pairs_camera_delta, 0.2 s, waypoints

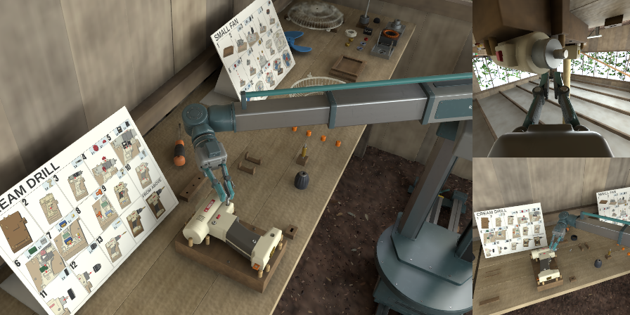R -25 87 1095, 36 82 -45, 92 -23 32, 8. Base. Camera 920, 5 -74 -67

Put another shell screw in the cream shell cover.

position x=+0 y=+5 z=+5 grip=-7 | base forward=+0 left=+0 turn_left=+0.0
